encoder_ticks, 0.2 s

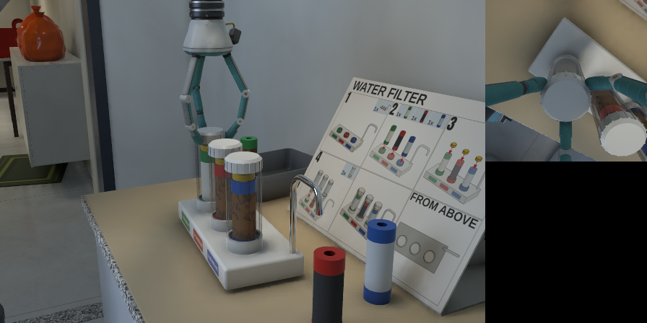R joints 146 47 -122 123 121 -80 148, 492 -190 183, 0 0 -100, 11 -99 0, 49, tips 0 -31 199, 26 15 199, -27 15 199. Torso joints 263. Base. Camera 235 -1075 409, 32 90 -29, 94 -34 -1
3714,2579,662,3450,3427,1139,3731,49,0,-31,199,26,15,199,-27,15,199,263,0,0,2048

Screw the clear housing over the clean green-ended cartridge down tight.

3714,2581,664,3451,3428,1137,3725,34,0,-22,197,15,9,196,-16,8,196,263,0,0,2048
